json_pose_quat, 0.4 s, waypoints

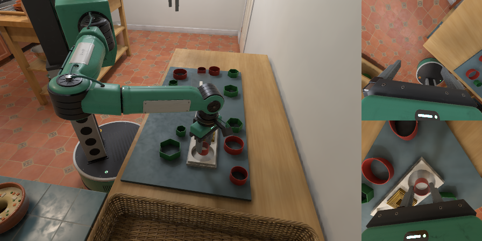R 320 -715 871, -1 1 -100, -92 -38 0, 41. L 602 292 1080, 0 0 -100, 0 -100 0, 110. Base. Camera 42 -1161 1448, 29 69 -66, 92 -39 0
{"right": {"position": [0.320, -0.715, 0.871], "rotation": [0.001, -0.831, 0.556, 0.005], "gripper": 0.041}, "left": {"position": [0.602, 0.292, 1.080], "rotation": [0.000, -1.000, 0.000, 0.001], "gripper": 0.110}, "base": [0.000, 0.000, 0.000]}

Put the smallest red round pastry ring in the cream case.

{"right": {"position": [0.319, -0.714, 0.848], "rotation": [-0.004, -0.830, 0.558, 0.001], "gripper": 0.036}, "left": {"position": [0.602, 0.293, 1.080]}, "base": [0.000, 0.000, 0.001]}
